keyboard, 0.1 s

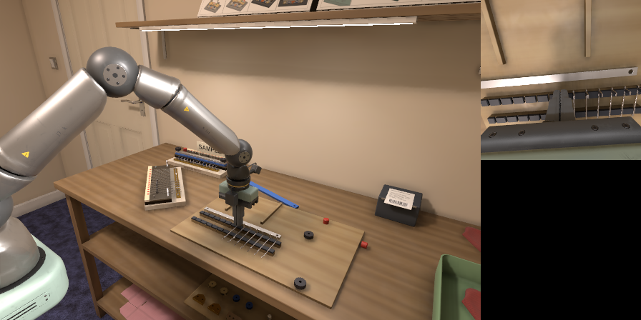R -4 506 738, 0 100 0, 83 0 -56, 1. Base. Camera 1343, 0 38 92, 100 0 0

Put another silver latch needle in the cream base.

> r4 x1
